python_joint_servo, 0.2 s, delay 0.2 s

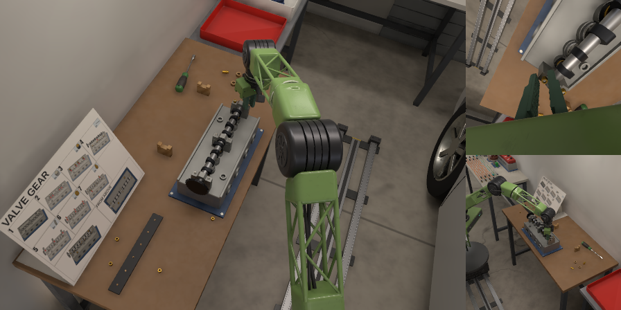R joints 14 48 63 0 69 160, 1019 -248 144, 0 0 -100, -10 99 0, 17. Torso joints 548. Base. Camera 194 300 1205, 50 -31 -81, -40 -91 11
arm.servo_j([0.253, 0.838, 1.095, 0.001, 1.207, 2.785])
arm.gripper.move(0.017)
torso.move(0.548)
base.move(0.000, 0.000, 0.000)

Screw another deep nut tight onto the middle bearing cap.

arm.servo_j([0.253, 0.835, 1.085, 0.001, 1.220, 2.785])
